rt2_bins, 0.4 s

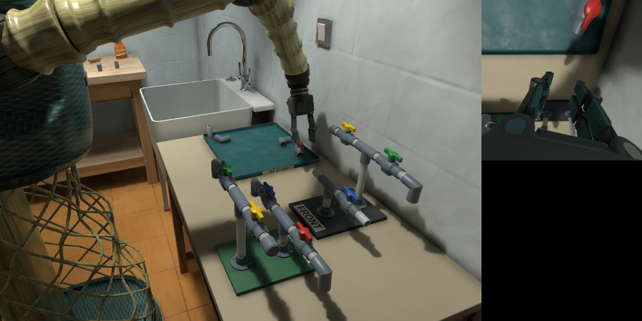R 864 -72 134, 1 -31 -95, 96 -27 10, 41. Base. Camera 278 -1031 653, 30 82 -48, 94 -35 -2

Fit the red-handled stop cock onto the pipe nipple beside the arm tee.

0 153 185 105 177 132 113 162 128 128 128
